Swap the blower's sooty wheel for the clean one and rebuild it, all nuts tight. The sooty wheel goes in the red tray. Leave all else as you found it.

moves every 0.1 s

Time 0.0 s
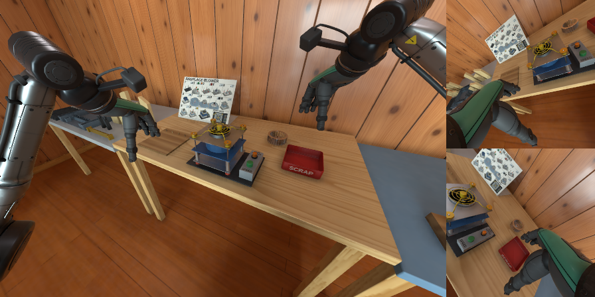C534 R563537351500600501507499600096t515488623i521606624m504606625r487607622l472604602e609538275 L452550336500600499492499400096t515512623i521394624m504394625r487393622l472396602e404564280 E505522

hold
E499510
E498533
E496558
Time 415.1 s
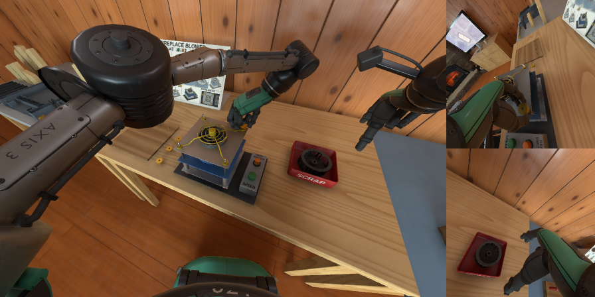C549 R591562323500600500561500579096t515488623i523606624m506606626r490540566l478539560e632528240 L519579349500600500600500498023t515473625i524436626m506434625r490460566l478461559e475521303 E504541

L499500500500501500500t500494500i500502500m500505500
L500500500500503500500t500498499i500502499m500501499
L500500499500508500500t501492497i499505498m500503498r500500499l501499499e492501503
L500500499500515500500t501487495i499508497m500505497r500500497l501499497
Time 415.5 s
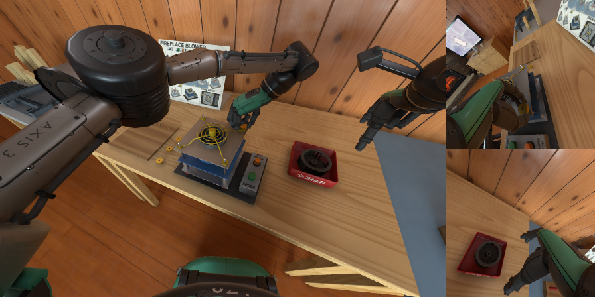C549 R591562323500600500561500579096t515488623i523606624m506606626r490540566l478539560e632528240 L519579349500600500599500490020t516471624i524437626m506436625r490460565l479461559e473521303 E504541

L500500500500530500500t500488497e474501508
L500499501500547500500r500500497l501500497
L500498500500555500500t500488497m500506498r500500497l500500498
L500499500501556500500t501486496i498508498l500500498
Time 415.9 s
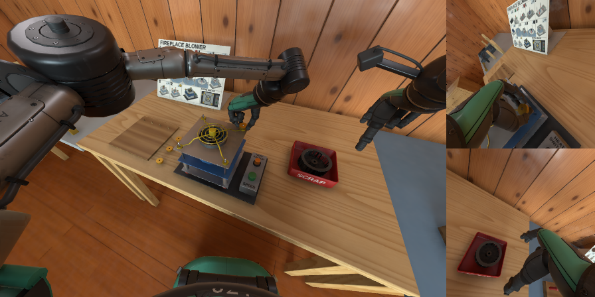C549 R591562323500600500561500579096t515488623i523606624m506606626r490540566l478539560e632528240 L520579349500600499570499428018t515471624i524438625m506436625r490460561l479460555e459519307 E504541

L500499500501556500500t501484496m500507498r500500497l500500498
L500499500501557500500t501483495l500499498
L499499500500557500500i499508497r500499497l500499498
L499499500500556500500l500499498
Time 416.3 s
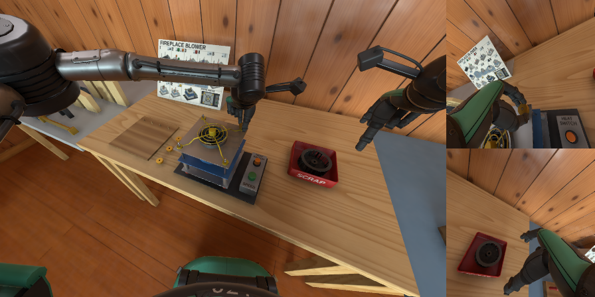C549 R591562323500600500561500579096t515488623i523606624m506606626r490540566l478539560e632528240 L520579349500600499492499400018t516471624i524438625m507437625r491459558l479459553e437518306 E504541

L499499501500554500500e458507491
L499499501501551500500m499507497r499499498l500499499
L499499501501548500500
L499499502500545499500
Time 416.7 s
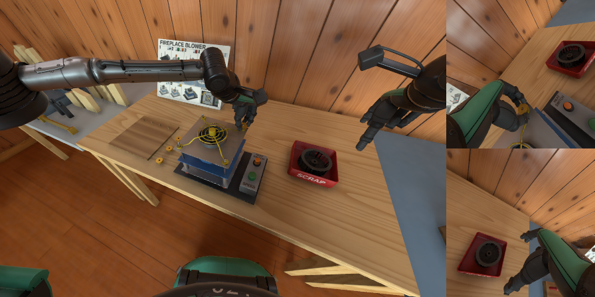C549 R591562323500600500561500579096t515488623i523606624m506606626r490540566l478539560e632528240 L519579348499600500426499433018t516470624i524438625m506437625r490458556l478458551e423522303 E504541

L499499502499544499500t500484495r500498499l500500499
L499499502499544500500e504518503
L499500502500545500500e514515506
L499500502500547500500
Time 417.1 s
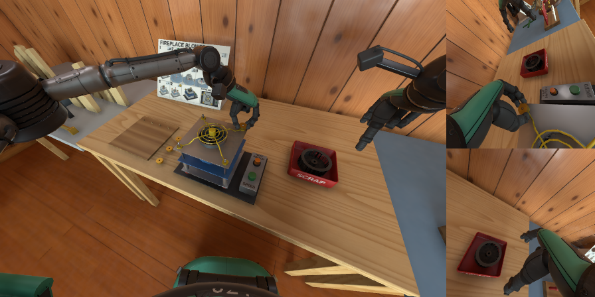C549 R591562323500600500562500579096t515488623i523606624m506606626r490540566l478539560e632528240 L519579349499600501400499494018t517470624i524437625m506437625r490457556l478458551e424529304 E504541

L500500502499551500500
L500500502498555501500t498485495i498510497
L500500502499557501500e564502509
L500500501499552500500
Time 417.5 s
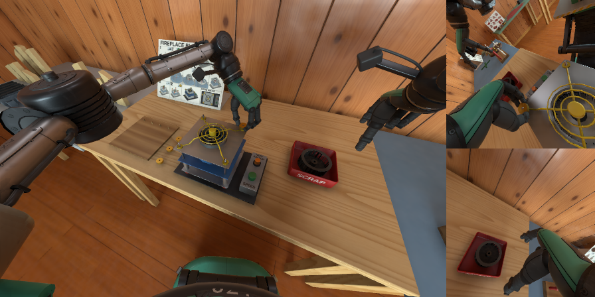C549 R591562323500600500561500579096t515488623i523606624m506606626r490540566l478539560e632528240 L519579349500600501427499568018t517469624i524437626m506436625r490457556l478458551e444534308 E504541

L500500500499540501500
L501501500499532501500t497486496i498511497m500508497
L500501501499529501500
L500500500500523501500
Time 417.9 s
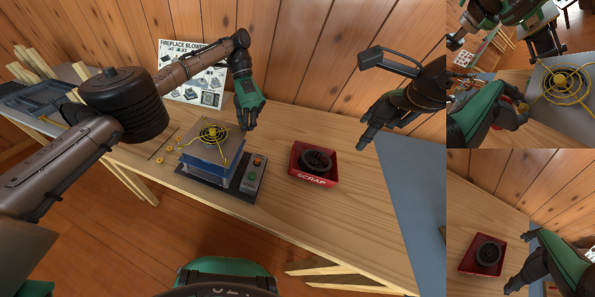C549 R591562323500600500561500579096t515488623i523606624m506606626r490540566l478539560e632528241 L519579349502600500463501593018t516469624i524437626m506435625r490457556l478458551e468532306 E504541

L501500499500512502500
hold
hold
hold
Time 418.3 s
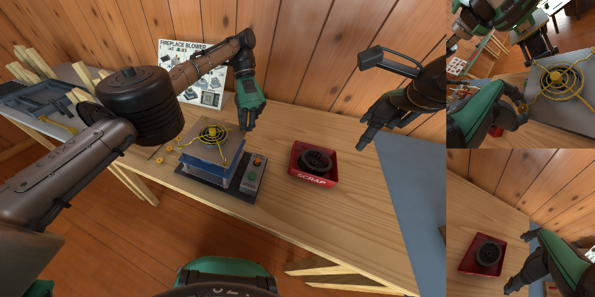C549 R591562323500600500561500579096t515488623i523606624m506606626r490540566l478539560e632528240 L519578349500600500473500596018t515469624i524438626m506436625r490457556l478458551e475531304 E504541

Lt499492498i499506499m500505499
Lt500499500i500501500m500501500
L501501500500498500500t500501500i500499500m500499500
L500501500500496500500t500501500i500498500m500498500
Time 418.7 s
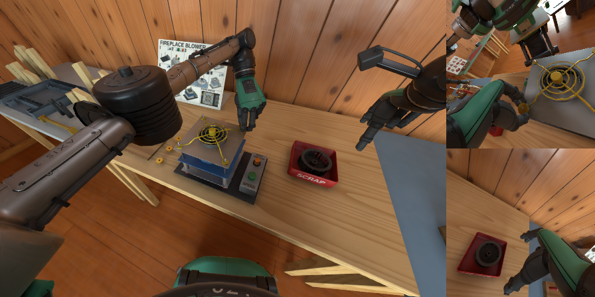C549 R591562323500600500561500579096t515488623i523606624m506606626r490540566l478539560e632528240 L519578349500600501472499596020t516471624i525436626m506435626r490457556l478458551e474531304 E504541

L500501500499490500500t500502500i500498500m500498500
L501501500499482500500t500503500i500498500m500498500
L500500500499469499500t500505500i499493499m500495499r500501502l500501501e448504512
L499499500499458499500i499493499m500496500r500502506l501502505
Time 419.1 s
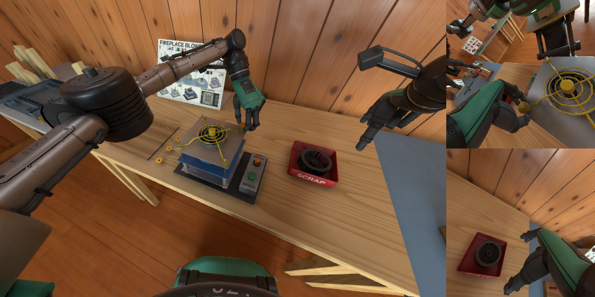C549 R591562323500600500561500579096t515488623i523606624m506606626r490540566l478539560e632528240 L520579349500600501447499585027t516474624i524432626m506431625r490457556l478459551e459532307 E504541

L498498499499451499500t499503500m500498500r500502504l501501504
L499498499500446499500i500499500r500503504l500500505e434501496
L500498499500444498500i500502500r500502504l500501504
L501498499500444498500t500501500l501501504e452485489
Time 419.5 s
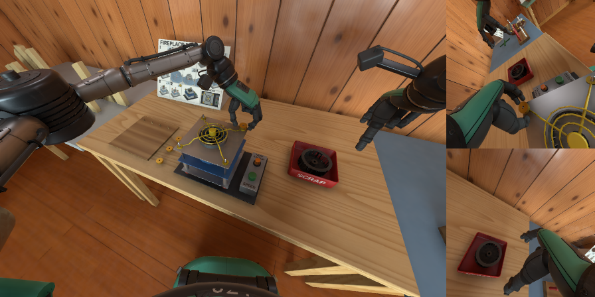C549 R591562323500600500561500579096t515488623i523606624m506606626r490540566l478539560e632528240 L519579349499600500401499514033t515477624i524429625m506429625r490461563l478461557e432533306 E504541

L501499499499448498500e464474488
L500499499499453498500r500500502
L500499499500457498500l500500501
L501499499500458499500r500499501
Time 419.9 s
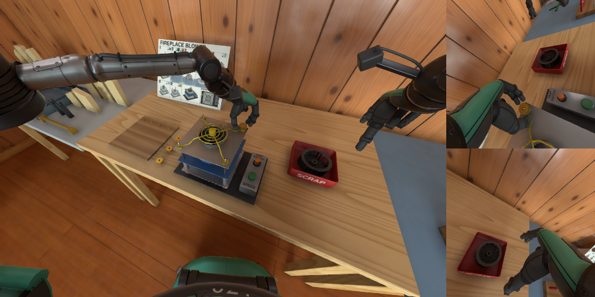C549 R591562323500600500561500579096t515488623i523606624m506606626r490540566l478539560e632528240 L519579349500600500411500454033t515477624i524429625m506429625r490461565l479461559e422522302 E504541

L501500499500458499500r500499501e507485500
L501500500500456500500
L501500501500451500500
L500499501500445500500
